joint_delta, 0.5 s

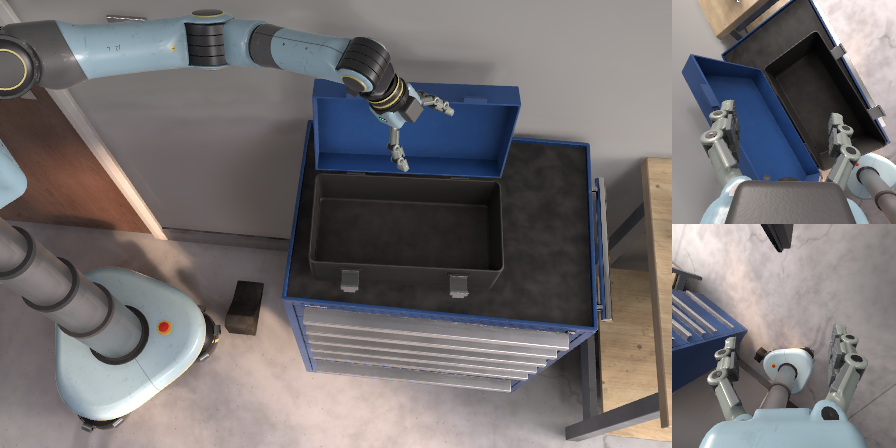R joints 13 8 105 17 -96 -166, 504 -246 1101, 37 16 -92, -12 -97 -22, 104. L joints 31 66 69 47 -83 -10, 479 759 1311, 38 33 -87, 25 -94 -25, 104. Torso joints 709. Camera 875 269 2369, -32 23 -92, 62 78 -2

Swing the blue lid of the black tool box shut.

R500500500499500500500 L557537346527536684500
